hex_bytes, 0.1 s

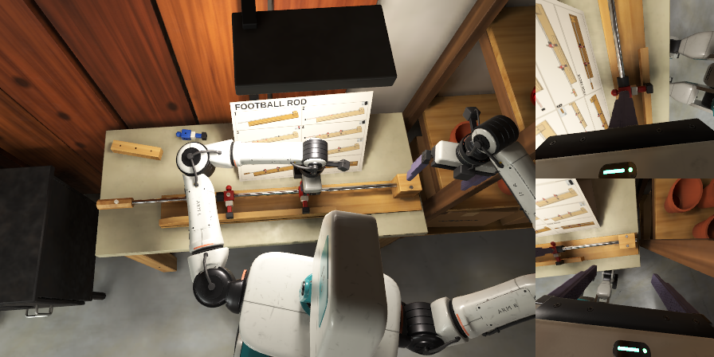R 437 913 327, 0 100 0, 98 0 -19, 128. L 116 1109 374, 0 100 0, 7 0 -100, 0. Base. Camera 1216, 0 94 34, 100 0 0

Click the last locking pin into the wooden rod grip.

80080080080080080000080180082F800800800FFF800800800
